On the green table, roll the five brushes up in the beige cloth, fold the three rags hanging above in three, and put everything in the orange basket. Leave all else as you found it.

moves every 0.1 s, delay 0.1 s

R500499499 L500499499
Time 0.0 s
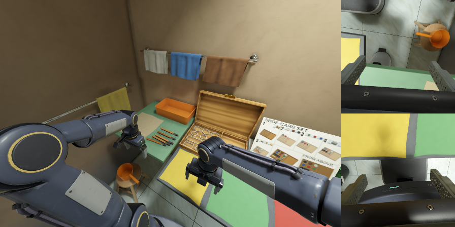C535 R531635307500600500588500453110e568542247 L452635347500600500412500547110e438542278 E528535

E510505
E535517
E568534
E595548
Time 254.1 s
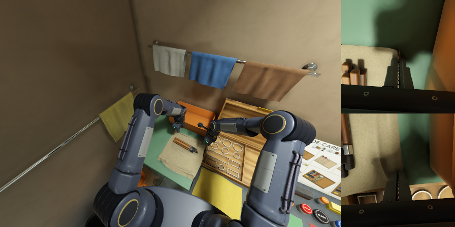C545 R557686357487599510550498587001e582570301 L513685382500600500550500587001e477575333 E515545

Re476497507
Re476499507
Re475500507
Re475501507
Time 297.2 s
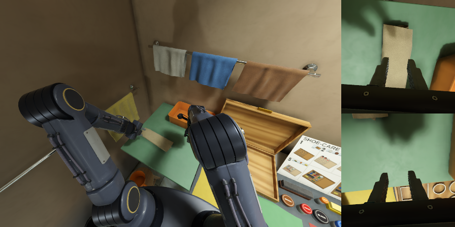C545 R527656346499600500553500585034e521554281 L450667368527587542546450573031e430549304 E515545

R461518496e477515500 L493506505486500509500
R459520495e477516501 L492508506485500510500
R457522495500501500500e476518501 L492510507485500510500e554517529
R458525495e476520501 L492512508485500510500e554524530
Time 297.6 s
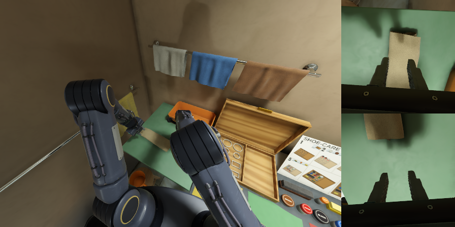C545 R511664345499600500553500585034e511559281 L447670370516596524551471581031e449550312 E515545

R458528494e476523501 L494514509485501511500e552531530
R461526494e477522501 L494514509486501510500e544534528
R475517495 L496508505491500506500e527524518
R491506497
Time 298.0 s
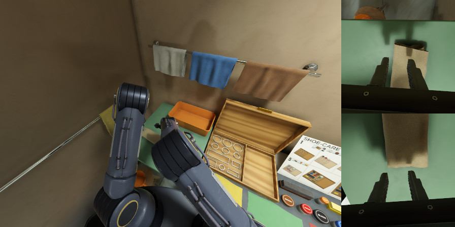C545 R494675343500600500554500584034e500569281 L444676374502600503555497584031e471562324 E515545

hold
R501498499
L501500499
hold
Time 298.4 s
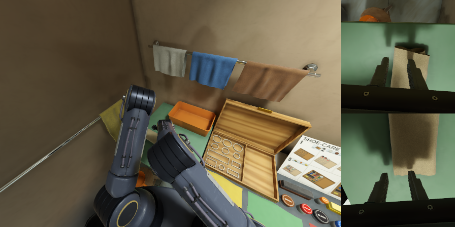C545 R491677343500600500554500584034e499570281 L444677375500600500554500584031e473564326 E515545

L501500499
R502498499
hold
L501499499
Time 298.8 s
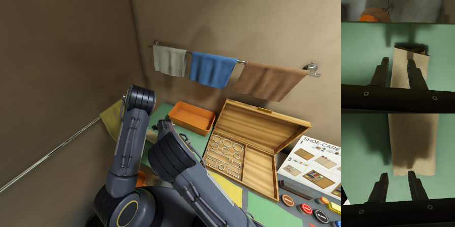C545 R491677343499600500554500584034e499570281 L444677375500600500554500584031e473564326 E515545

hold
R500500499
R500502499500501500496 L500501499500500500497
R499505498 L499505499e502506504
R499508498500500500493 L498508500e503508506
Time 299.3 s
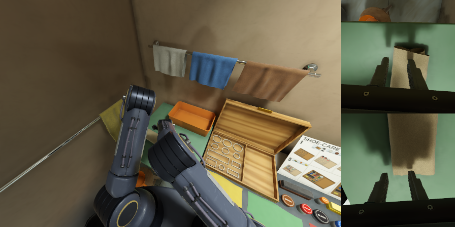C545 R491677343500600500554500584034e499570281 L444677375500600500554500584031e473564326 E515545

R499509498 L498508500e502508506
R499509498500500501496 L498508499501500500495
R500509498 L500508499
R501508499 L501508499
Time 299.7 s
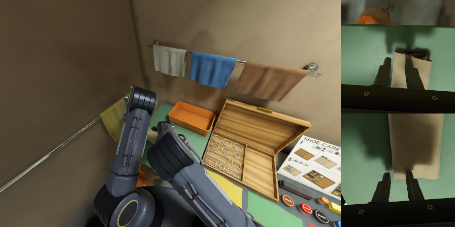C545 R490681343499600500554500584026e499572282 L443681375500600500554500584023e473567328 E515545

R501508499 L501508499
R500506499 L501507499
R501503499
hold
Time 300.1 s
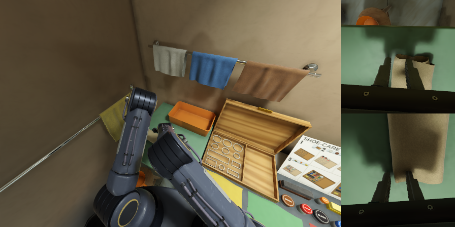C545 R490684342499600500554501584026e498574284 L443685375500600500554500584023e473569330 E515545

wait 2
L500499499
hold
R500499498 L500498499
hold
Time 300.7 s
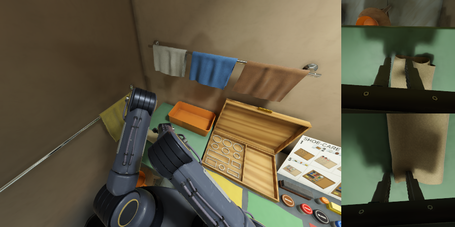C545 R491685343499600500554501584026e498574284 L443685375500600500554499584023e473569330 E515545

hold
hold
R500502499 L500501499
R500503499 L500503499
R501504499 L501503499
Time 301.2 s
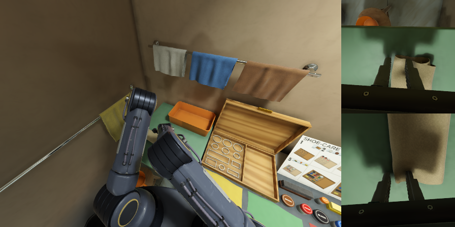C545 R490685342499600500554501584026e498574284 L442685375500600500554499584023e473569330 E515545

R501503499 L501503499
R501502499
hold
R501501499500500500493 L501502499499500500493
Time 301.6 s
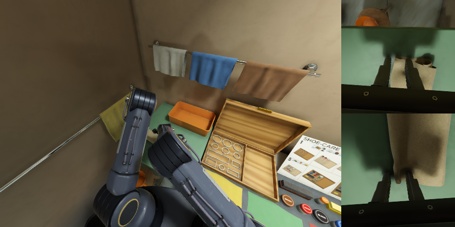C545 R490686343499600500554501584026e498575285 L442686376500600501554499584023e473570331 E515545

hold
hold
L500502498500500501496
R500501498500500500493
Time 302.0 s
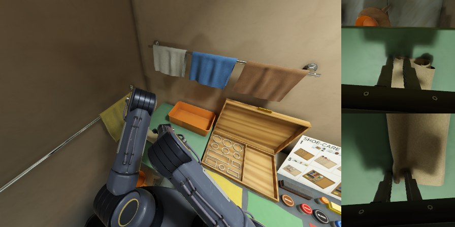C545 R490686343499600500554500584019e498575285 L443686376501600500554499584014e473570331 E515545

R500501498
hold
hold
hold
hold
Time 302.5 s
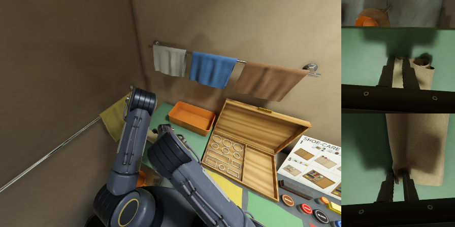C545 R490686343499600500554500584015e498575285 L442686376500600501554499584014e473570331 E515545

hold
hold
hold
hold
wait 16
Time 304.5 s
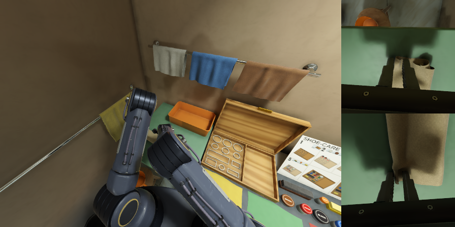C545 R490686343499600500554500584015e498575284 L442686376500600501554499584014e473570331 E515545

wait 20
R500501498500500500494 L500501498499500500495
hold
L500501498500500501495
R501501498500500500497 L501501498500500501497
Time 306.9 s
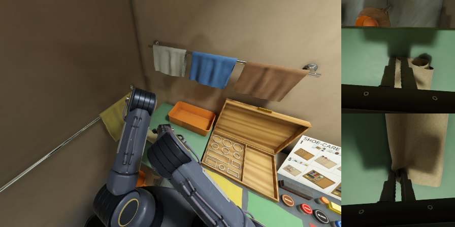C545 R490686343499600501554500584008e498575284 L442686376501600500554499584008e473570331 E515545

L501501498
R501501499500500500497 L501501498500500500497
hold
hold
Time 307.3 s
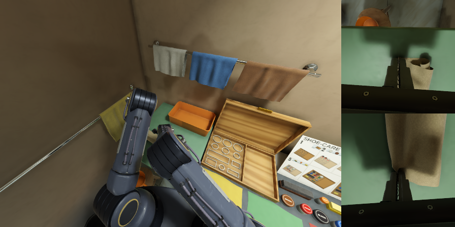C545 R490686343499600501555500584002e498575284 L442686376500600501554499584002e473570331 E515545

R501501499499500500504
hold
L501501499499500500504
hold
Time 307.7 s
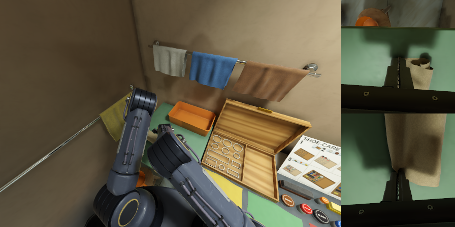C545 R490686343499600500555500584002e498575285 L442686376500600501554499584002e473570331 E515545

hold
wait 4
R502495499 L501496499
R502489500 L501490499
R502485501 L501486500
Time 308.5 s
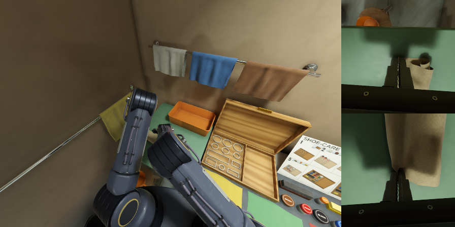C545 R490686343499600500555500584002e498575284 L443686376500600500554500584002e473570331 E515545

R502485501 L502485500
R503484503 L503486502
R504484505e502495498 L504486504
R506484507e503496500 L505485506
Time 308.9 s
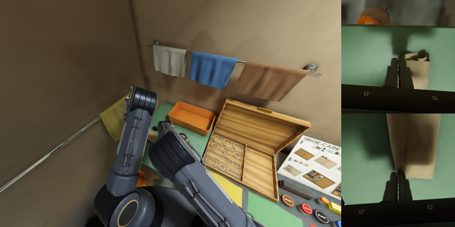C545 R491679344499600500555500584002e500571283 L443680376500600500554500584002e474567328 E515545

R507484508e505496502 L506485508
R509485510e507497504 L508487509e512504499
R509488511 L508489509e513506500
R509491512 L509491510
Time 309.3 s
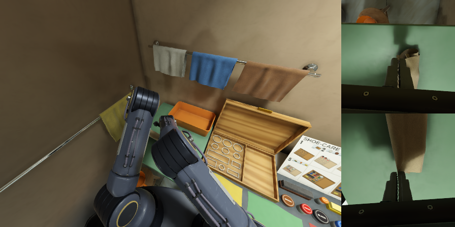C545 R494673348499600500554501584002e502570283 L445675380500600500554500584002e477567327 E515545

R509492513 L508493511
R510494513 L509494513
R511495514 L510495514
R512496516 L511496514
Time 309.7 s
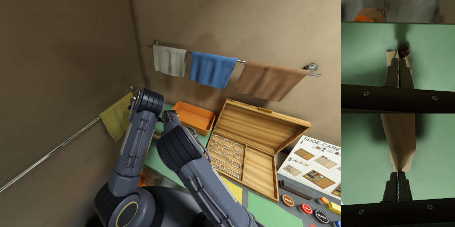C545 R497670353499600500555501584002e504570287 L449672385500600500554500584002e480569328 E515545

R512498516 L511497514
R511500515 L510500515
R511503515501500500500 L511502515
R511506516 L511505515
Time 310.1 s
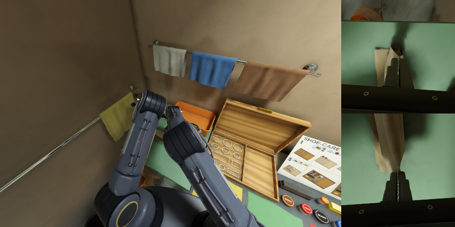C545 R502669361499600500555501584002e508572292 L453671392500600500554500584002e481572330 E515545

R512508516 L511507515
R511510515e505515515 L510509513501500500500
R510511514e504516514 L509509512
R508511512 L508509511
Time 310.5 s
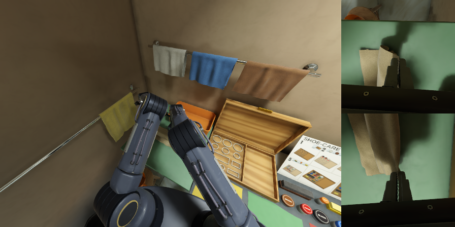C545 R506673368499600500555500584002e510577298 L457674398500600500554500584002e482578333 E515545

R508510510 L507510509
R507511509 L507510508
R506512508 L506510507
R505513507 L505511506
